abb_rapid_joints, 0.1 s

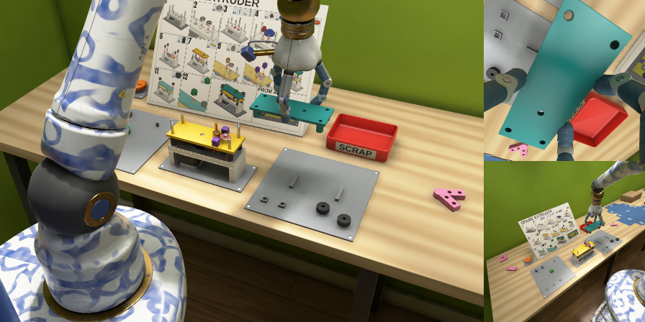R joints 21 27 -2 94 1 58 -16, 510 -190 161, 2 -1 -100, 99 -13 3, 67, tips 0 -48 146, 32 21 146, -33 21 146. Torso joints 503. Base. Camera -343 -363 694, 75 25 -62, 31 -95 -1
MoveAbsJ [21.3,26.7,-2.1,93.5,1.0,58.3,-16.2], vmax, fine, tool0;
g_MoveTo 67.4;
Set_thumb [0.0,-47.8,146.3];
Set_index [32.3,20.5,145.6];
Set_middle [-33.1,20.7,145.8];
Set_torso [503.4];
Set_base [0.0,0.0,0.0];

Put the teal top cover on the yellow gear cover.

MoveAbsJ [16.7,20.0,-1.3,102.4,0.4,56.6,-10.7], vmax, fine, tool0;
g_MoveTo 52.6;
Set_thumb [0.0,-29.7,143.4];
Set_index [27.8,8.6,143.6];
Set_middle [-25.8,7.3,142.8];
Set_base [0.2,0.0,0.0];
